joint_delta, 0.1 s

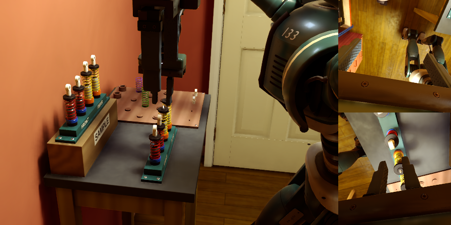R joints 126 15 -122 106 -60 64 166, 402 -39 159, 1 -1 -100, 100 -4 1, 26. L joints 1 121 31 104 130 -108 29, 316 366 388, 0 0 -100, 0 -100 0, 110. Torso joints 405. Base. Camera 218 835 547, 17 -89 -43, -98 -19 1

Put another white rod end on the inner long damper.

R526582479556488515465500 L500500500500500500500500 B500500500
